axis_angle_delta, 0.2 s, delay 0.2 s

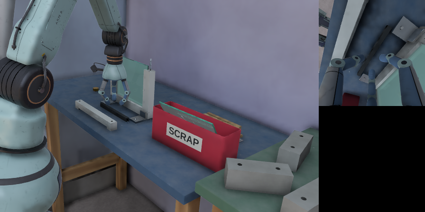R 300 248 55, 0 0 -100, 97 25 0, 42, tips 0 -29 146, 25 15 146, -25 15 146. Base. Camera -85 -907 512, 42 83 -36, 90 -43 5

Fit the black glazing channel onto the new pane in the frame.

position: 0.0 0.0 -1.0; rotation: 0.61 -0.76 0.21 0.2; gripper: 4.2; thumb: 0.0 0.0 0.0; index: 0.0 0.0 0.0; middle: 0.0 0.0 0.0
